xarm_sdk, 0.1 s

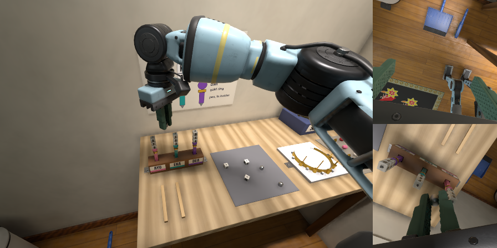R 577 -78 210, -1 -1 -100, -59 81 0, 13. L 489 381 246, 0 0 -100, 0 -100 0, 110. Base. Head -18 36. Camera 222 -27 465, 77 -25 -59, -31 -95 0
right.set_servo_cartesian([577.3, -78.3, 210.2, 180.0, -0.8, -143.7])
right.set_gripper_position(101)
left.set_servo_cartesian([488.9, 381.1, 245.9, -179.9, -0.1, 0.0])
left.set_gripper_position(850)
base.move(0.0, 0.0, 0.0)
head.move(-18.0, 36.1)

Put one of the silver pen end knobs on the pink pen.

right.set_servo_cartesian([589.5, -45.4, 209.7, 180.0, -0.5, -138.9])
right.set_gripper_position(57)
left.set_servo_cartesian([488.9, 381.3, 245.4, -180.0, -0.1, 0.0])
